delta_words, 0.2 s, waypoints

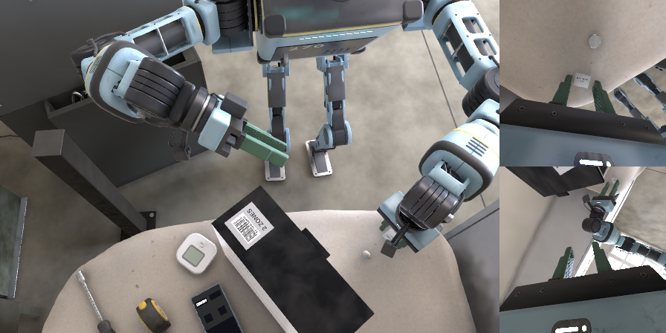R 22 571 281, 86 39 -32, 0 64 77, 35. L 280 890 231, -1 100 -2, -58 0 81, 39. Camera 919, -4 91 41, 100 4 0

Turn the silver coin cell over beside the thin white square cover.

R right 7 down 10 away 2 tipnear 1 ccw 1 tipleft 3 L left 10 up 45 away 1 tipnear 4 cw 1 tipleft 7
